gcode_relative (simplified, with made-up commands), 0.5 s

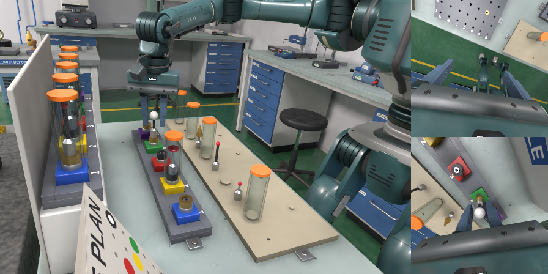R 555 -297 949, 0 0 -100, 86 -51 0, 29. L 370 251 1159, 0 0 -100, 0 -100 0, 110. Base. Camera 794 304 1213, -49 -76 -42, -86 51 8

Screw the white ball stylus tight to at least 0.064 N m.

T1 G91 G1 X-0.1 Y-0.6 Z2.5 A0.0 B0.0 C54.4 S29.6
